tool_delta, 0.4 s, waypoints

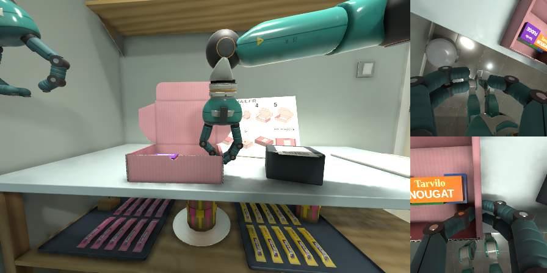R 40 88 345, 1 97 24, 100 0 -4, 4, tips 0 -11 143, 12 11 145, -12 10 145. L -313 -51 258, 23 97 12, 93 -25 27, 24, tips 0 21 129, 12 -20 131, -12 -20 131. Base. Head -8 6. Camera 948, 0 10 99, 100 0 0

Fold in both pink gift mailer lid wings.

R521504506503500487496t500518491i500486494m500485494 L571556492456478451499t500499499i500501500m500501500 B500500500
